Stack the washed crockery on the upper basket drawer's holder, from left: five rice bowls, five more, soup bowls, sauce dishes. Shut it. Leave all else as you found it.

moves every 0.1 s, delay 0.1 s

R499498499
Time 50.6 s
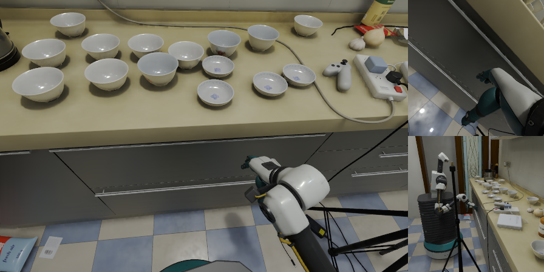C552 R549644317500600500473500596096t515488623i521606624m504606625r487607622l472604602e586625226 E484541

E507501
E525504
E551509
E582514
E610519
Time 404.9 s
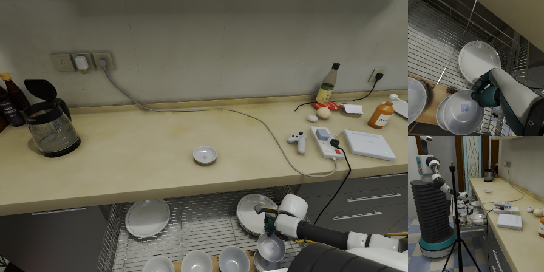C538 R569699348494593464505536593000t515546623i520558624m504558624r488552619l473558609e604599282 E462537

R497516492495499505500
R496519490495498506500
R496518491495498507500
R497516492496499506500
R497513494496499505500
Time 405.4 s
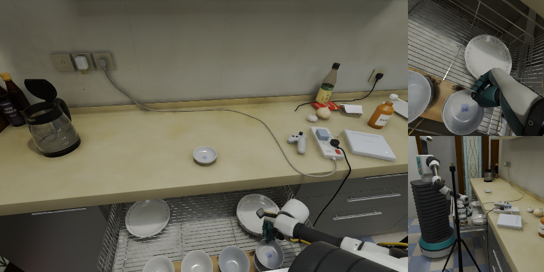C538 R568707344486589457499543590000t515546623i520558624m504558624r488552619l473558609e600607280 E462537

R497509495497499503500
R498506497498500502500
R499502498499500501500
hold
hold
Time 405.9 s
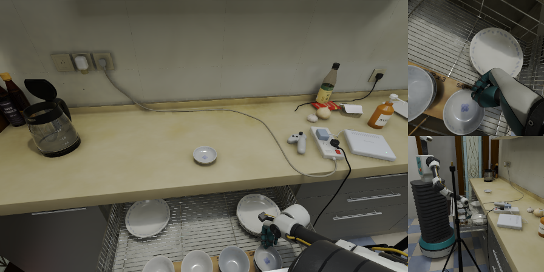C538 R567712342481586453495547588000t515546623i520558624m504558624r488552619l473558609e596611280 E462537

hold
hold
Rt501517492i500487495m500498499r500498499
Rt501507497i500495498m500499500r500499500
Rt500499500i500501500m500501500r500501500l500501500
Rt500497500i499503500m500503500r500503500l500503500
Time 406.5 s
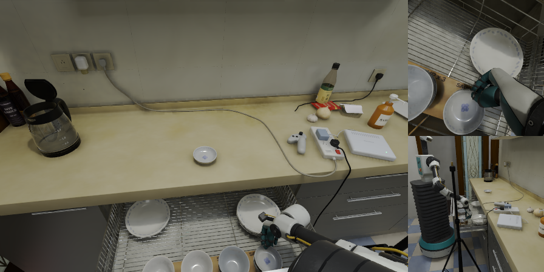C538 R567712342481586453495547588000t515545623i521558624m504558624r488552619l473558609e596611280 E462537

Rt500496500i500505500m500505500r500505500l500505500
Rt500481501i500515501m500515501r500515501l500511500
Rt500480501i500515501m500511501r500514502
Ri500510501m500506501r500512502l500510500
Ri501500500
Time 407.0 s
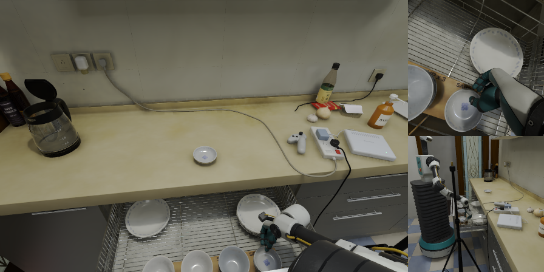C538 R567712342481586453495547588027t515529624i521572625m504571625r488565620l473568609e596611280 E462537

Ri500496500r499503500
Ri500497500
hold
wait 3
R499499501
R499499502
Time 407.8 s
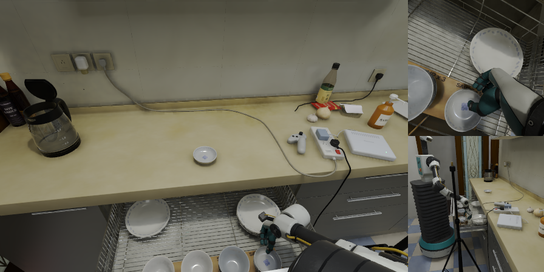C538 R567712342481586453495547588034t515522624i521572625m504571625r487571621l473573609e596611280 E462537

R499498503
R499498503
hold
hold
hold
R500494501t500504500i500495500m500495500r500496500l499495500
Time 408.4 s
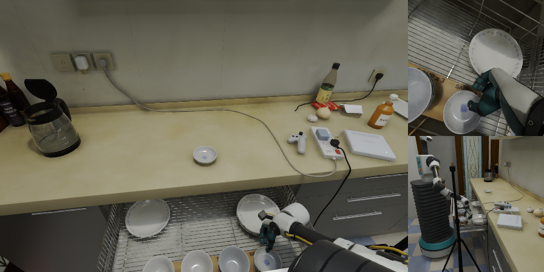C538 R567712343481586453495547588034t515522624i521572625m504571625r487571621l473573609e596611281 E462537

R500488502
R500482502i500495500m500495500r500496500l500495500
R499479501t500503500i500496500m500497500r500496500l500497500
R499475501
R497473501500501500500t500499500i500499500m499500500
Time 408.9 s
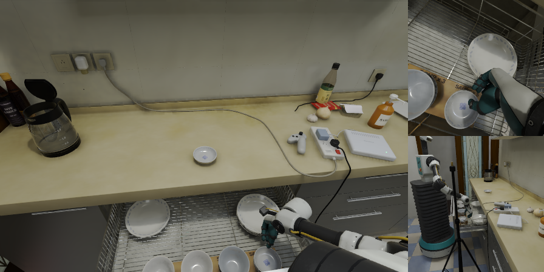C538 R567705344482586453495547588023t515527624i521565626m504565625r487566621l472567609e600605283 E462537

R488474500498505503500t500505499i500496499m500498500
R476476500495509506500t500502500i501500500m500499500
R468478500493512507500t500506499i500497499m500498499
R464479500491514508500t500500501i500502500m500501500
R462480500491515508500
